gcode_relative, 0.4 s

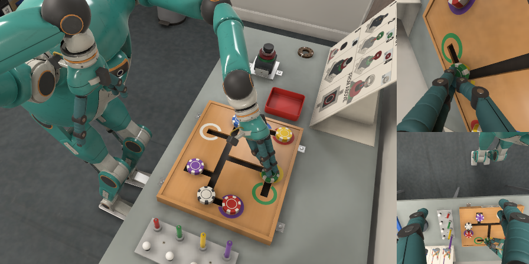R 324 -296 243, 0 0 -100, 0 100 0, 126, tips 0 -75 146, 12 74 147, -12 74 147. L 676 -137 24, 50 -29 -81, -70 41 -58, 0, tips 0 -18 140, 12 -20 158, -12 -21 157. Camera 688 -643 764, -23 57 -79, 92 38 0

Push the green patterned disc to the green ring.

T1 G91 G1 X-0.1 Y-0.2 Z0.0
T2 G91 G1 X-1.4 Y-43.9 Z-0.2
T2 M100 (thumb) 0.0 1.6 1.9
T2 M100 (index) 0.0 5.7 -1.9
